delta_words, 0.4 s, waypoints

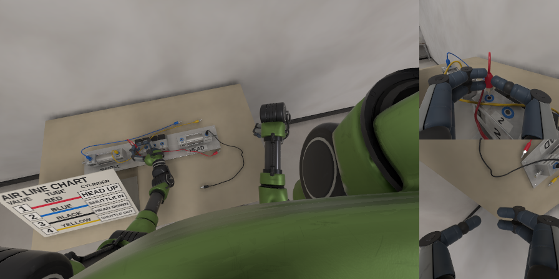R 240 791 355, -15 96 23, -88 -23 41, 25, tips 0 -21 130, 12 21 130, -12 20 130. L -358 867 344, -85 -3 52, 52 11 85, 6, tips 0 12 128, 12 -11 131, -12 -12 130. Base. Head -19 67. Camera 1822, 0 92 40, 100 0 0

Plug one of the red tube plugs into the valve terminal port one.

R right 1 near 1 tipright 1 open 1t500500500i500500500m500500500 L down 5 near 1 tipleft 3 close 6t500491495i500510494m500508496 B500500500
